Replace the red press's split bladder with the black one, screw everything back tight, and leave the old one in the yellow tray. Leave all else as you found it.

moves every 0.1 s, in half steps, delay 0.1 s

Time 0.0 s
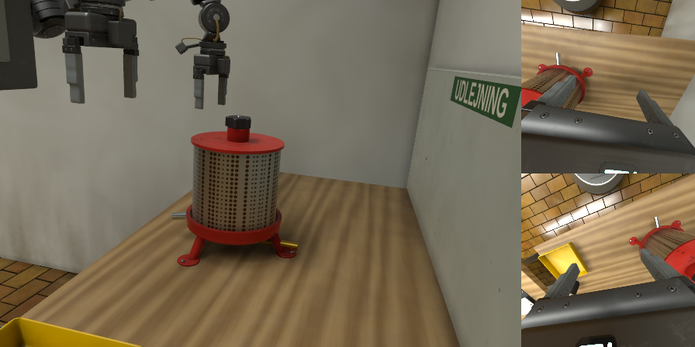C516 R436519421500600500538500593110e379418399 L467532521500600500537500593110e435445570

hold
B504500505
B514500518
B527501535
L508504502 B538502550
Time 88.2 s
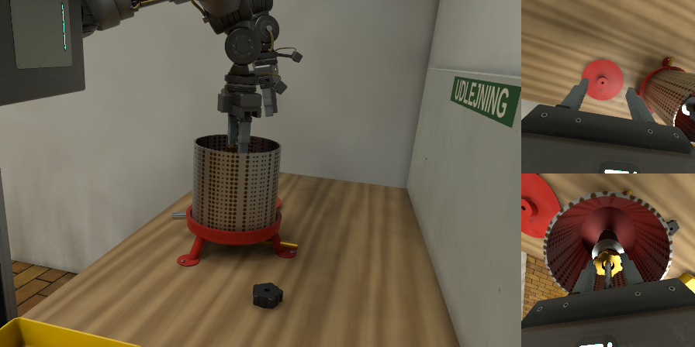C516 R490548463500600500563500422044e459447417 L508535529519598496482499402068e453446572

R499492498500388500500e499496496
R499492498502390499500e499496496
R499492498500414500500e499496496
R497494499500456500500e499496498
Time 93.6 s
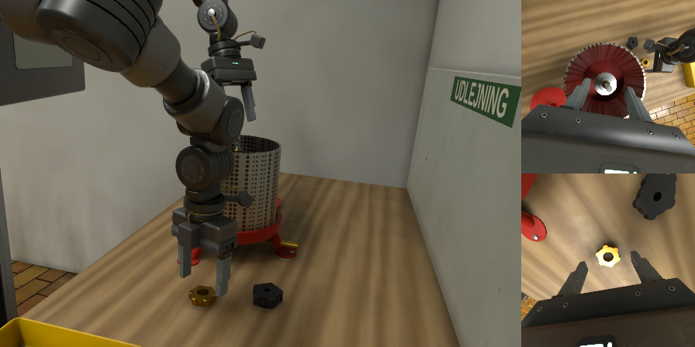C516 R480590407501600501579500439078e457483360 L490535464527592473430500429062e463447538

R500410500507518496500e483438470 L498564501
R500414500506518494500 L501560502
R500426500505516496500 L500550500
R500444500503512497500 L500540500
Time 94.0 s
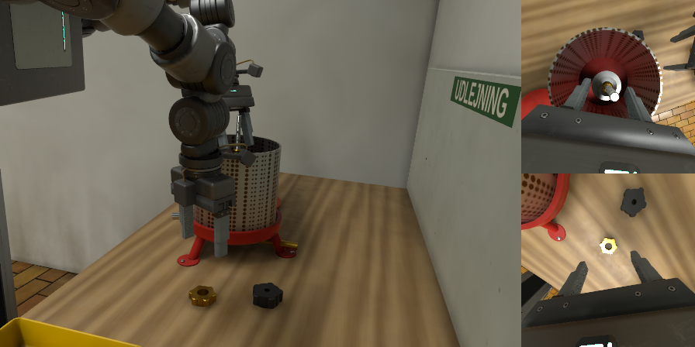C516 R480571407506600505571499429078e453472354 L490548464527592473430500429062e466456537

R500466500503508497500 L498524501
R498486501 L500510500
L500502500
hold
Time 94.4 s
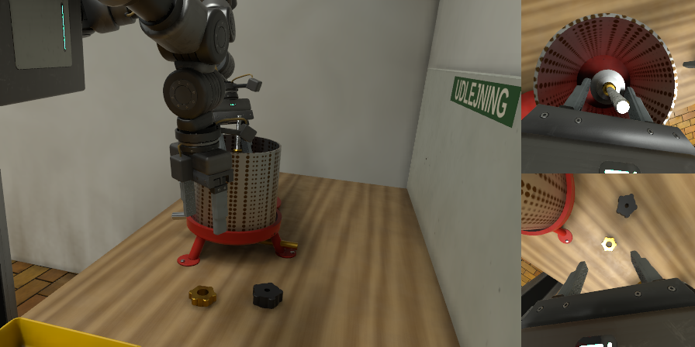C516 R480565407508599507567500426078e452469353 L490553464528592473430500429062e466459536

hold
L500500500500500500460
R500500500 L500500500500500500460
L498500501500500500460
L498498501500500500460
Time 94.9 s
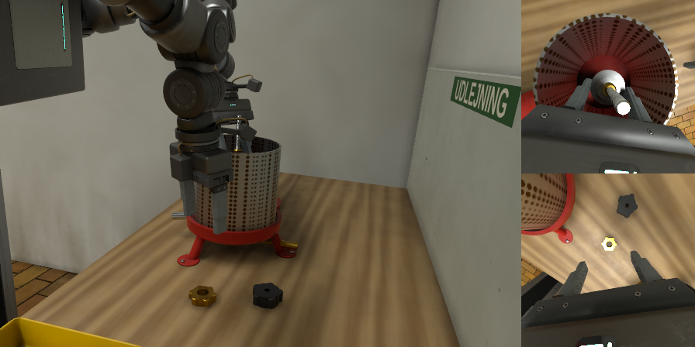C516 R480565407508599507567500426078e452469353 L490553464528592473430500429045e466459536

L500498500500500500460
hold
L500488500
L500470500
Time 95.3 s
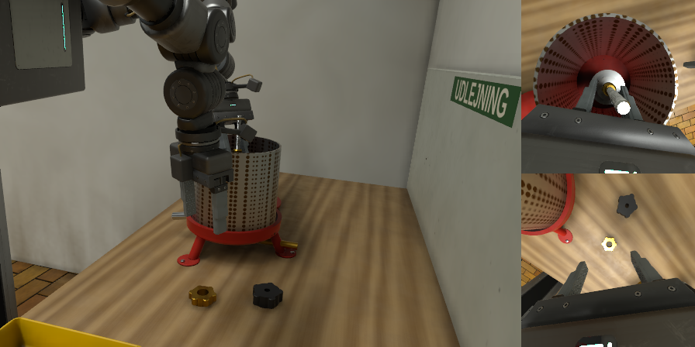C516 R480565407508599507567500426078e452469353 L490553464527592473430500429039e466458536

R500484500 L500448500
R499458503501500497500 L498428501e483444506
R501428508504500494500 L498418501e479436505
R501406516506500494500 L498414501
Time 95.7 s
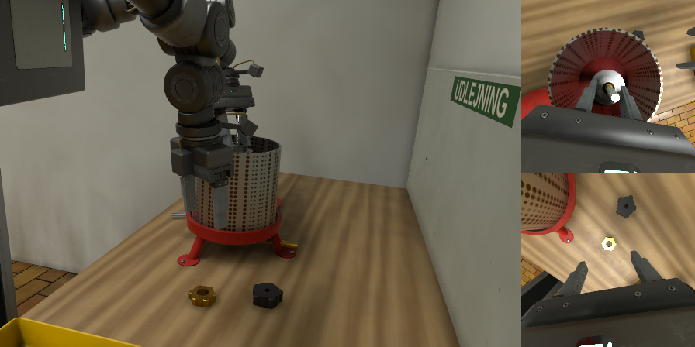C516 R481560407509599508567500426078e450464351 L490541464527592473430500429039e463448538

R503396527508500493500 L498416501
R506394542509500490500 L500418500
R511402558509500490500e493436523 L506426517
R514414573508500491500e505442540 L516438547
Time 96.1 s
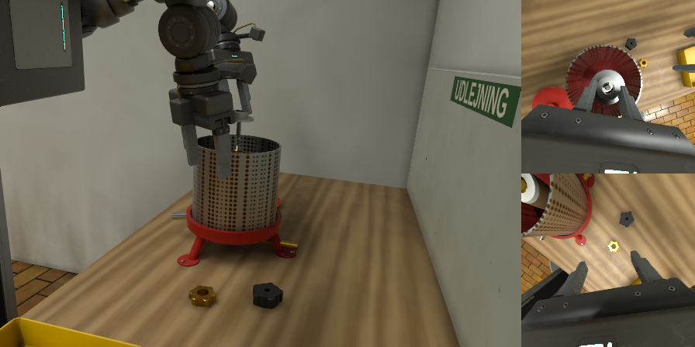C516 R481538414515598514567500426078e447451352 L490523464528592473430500429039e458437540

R515428588508500491500e515458552 L526460578
R517442602508500491500e522470560 L532486601
R519456607508500491500e525474568 L535504611
R518468610508500491500e527480580 L535508611
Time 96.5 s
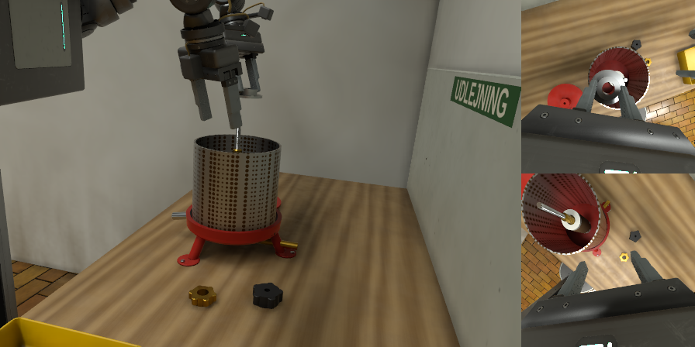C516 R485524433522596519567500426078e451444365 L495517481527592473430500429039e454436558

R518478610508500491500e526486584 L534506609
R519484612508500493500e527494586 L534504609
R515502596508500493500e525508576 L534504609
R511532570e525526555 L534506607
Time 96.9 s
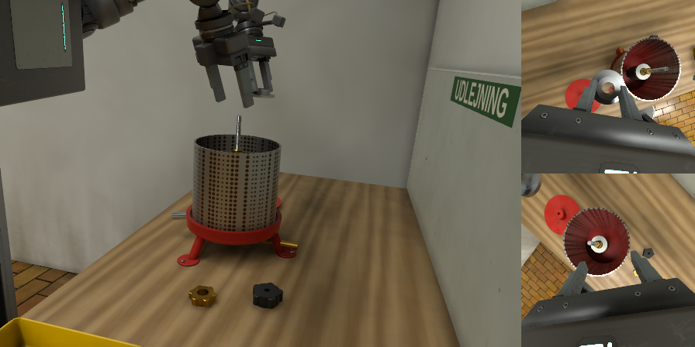C516 R488520453526594524567500426078e455442379 L502518501527592472430500429039e450439571

R507558540503500497500e522540535 L529506594
R503572514e520546514 L522504571
R499576498 L514500542
R499578496 L505498515
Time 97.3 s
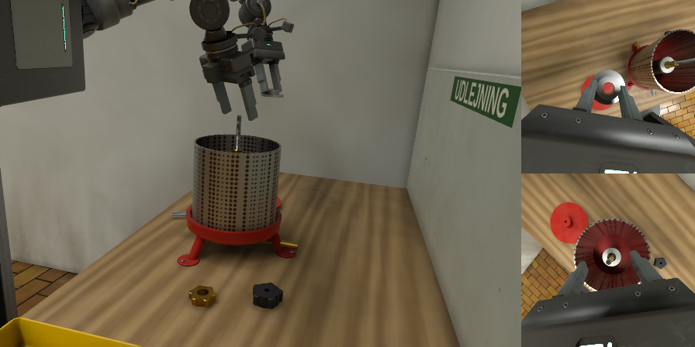C516 R490532464528592526567500426078e461452388 L508520522527592472430499429039e444442583

R499578496 L501498502
R499578498
R499570498
R498558501
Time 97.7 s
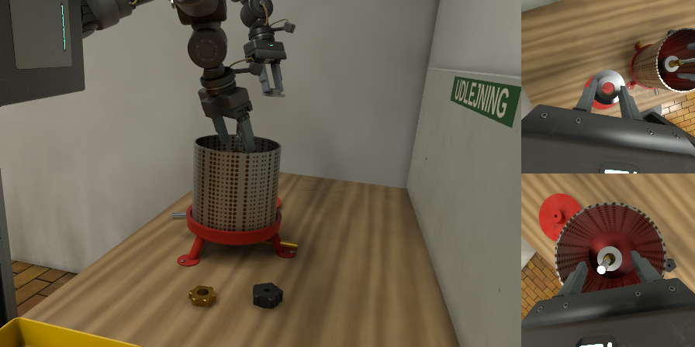C516 R490547463528592526567500426078e463461388 L508520523527592473430500429039e444442583

R500544500
R498538501
R498526501
R499512498
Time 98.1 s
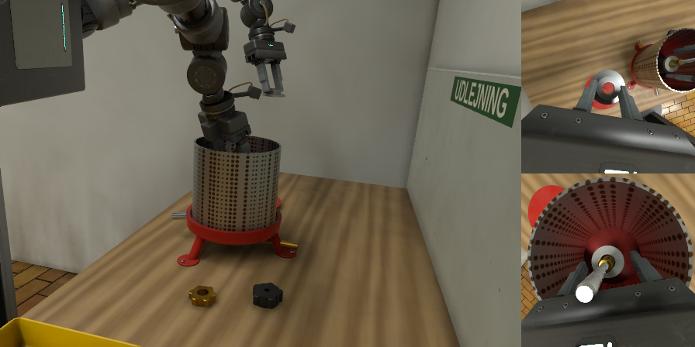C516 R490558463528592526567500426078e465470389 L508520523527592473430500429039e444442583

hold
hold
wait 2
R500500500500500500460
R500500500500500500460
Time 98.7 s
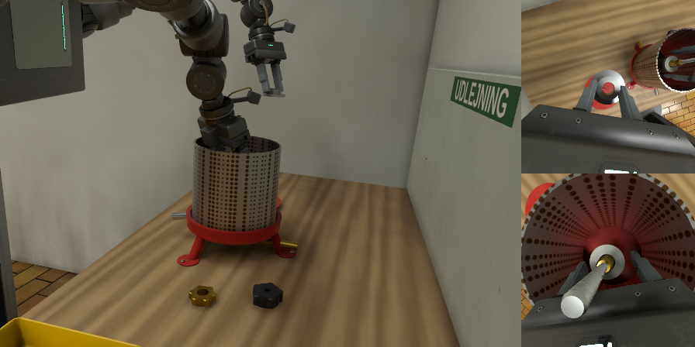C516 R490559463529592526567500426078e465470389 L508520523527592473430500429039e444442583

R498500501500500500460
R498498501500500500460
R500498500500500500460
R500498500500500500490
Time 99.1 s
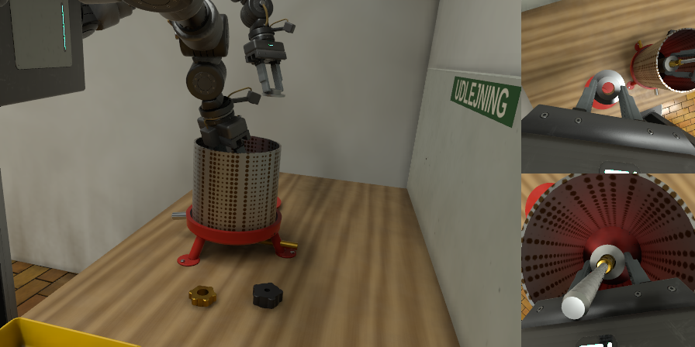C516 R490559463528592526567500426055e465470389 L508520523527592473430500429039e444443583

R500496500500500500490
R498476501500500500490
R500452500e494460496
R500428500e491442497
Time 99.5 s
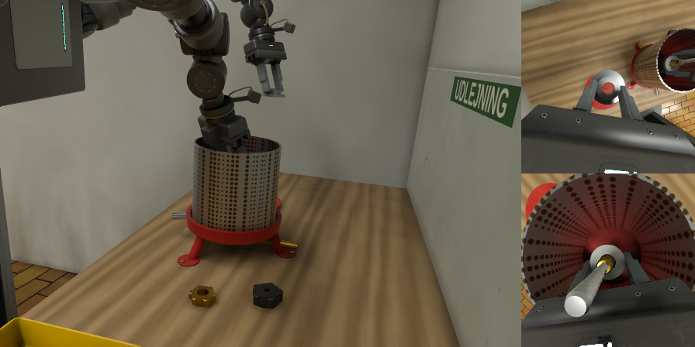C516 R490556463528592526567500426055e464466389 L509520523527592473430500429039e444442583

R498414501e487436494
R497406499e484436491
R499408498e482438491
R500408500e479436494
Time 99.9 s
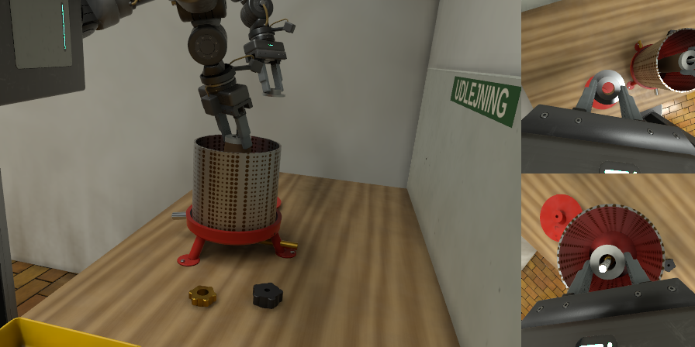C516 R490538463528592526567500426055e461453388 L508520523527592473430500429039e444442583

R500408500e478438497
R500408500e475438496
R498410501
R500408500
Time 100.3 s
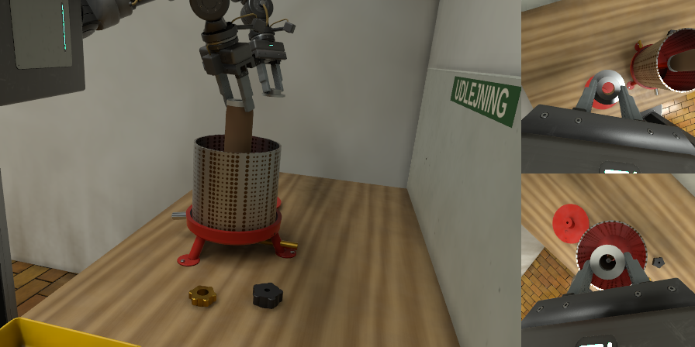C516 R490521463528592526567500426055e458443387 L508520523527592473430500429039e444442583

R500408500
R500408500
R499414496
R492430469
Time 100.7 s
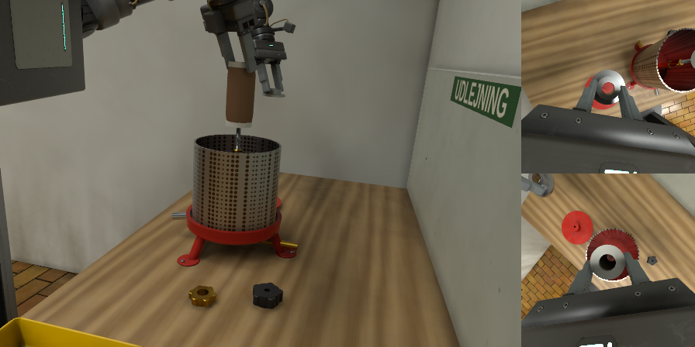C516 R490502463528592526567500426055e452432387 L508520523527592473430500429039e444442583

R483454438
R478484410
R478508396e469508403
R474522391
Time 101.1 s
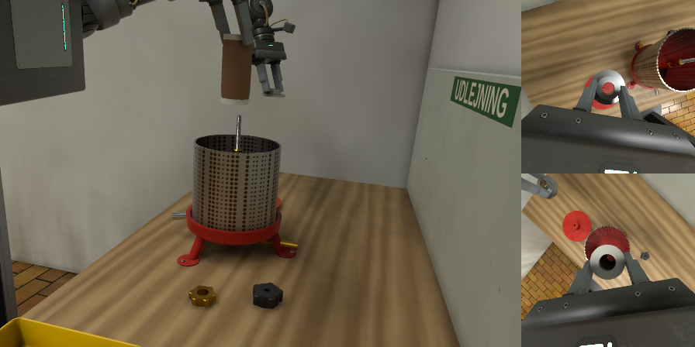C516 R486492449529592526567500426055e445428371 L508520523527592473430500429039e444442583

R471526394500498500500
R470528398
R469530396
R467534397
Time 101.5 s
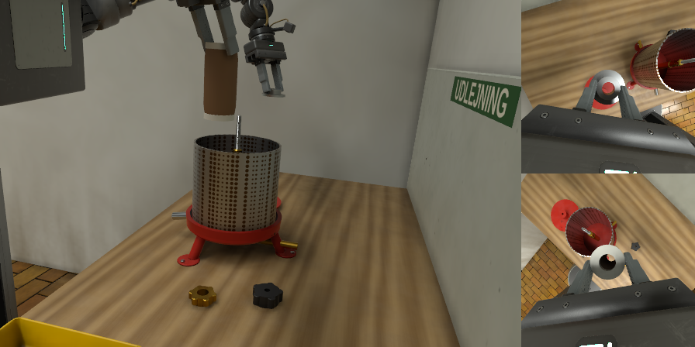C516 R482497430529592526568500426055e439433354 L508520523527592473430500429039e444442583

R466538398e444538413
R463540403e439540419
R462542405e436546422
R462546407e433554426
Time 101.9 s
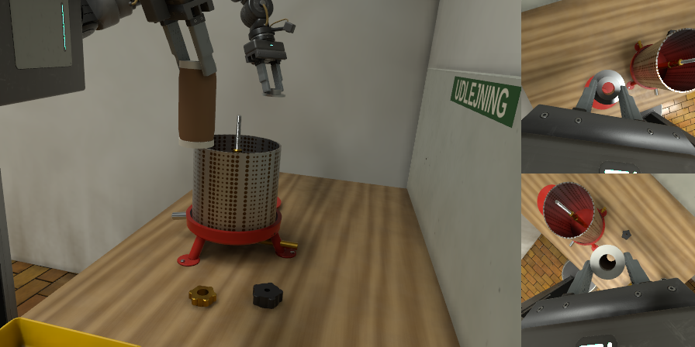C516 R474507406529592526568500426055e424445331 L508520523527592473430500429039e444442583

R461550410e430558431
R459552410e426562436
R459552410e422562444
R459554410e416562450
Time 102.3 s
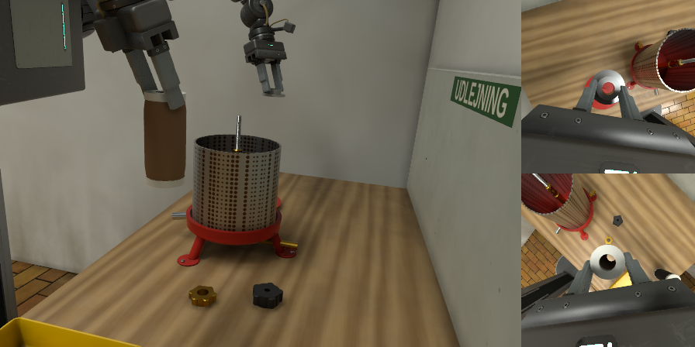C516 R467516389529592527568500426055e412454320 L508520523527592473430500429039e444442583

R460554412
R458554413
R457554411
R459554410
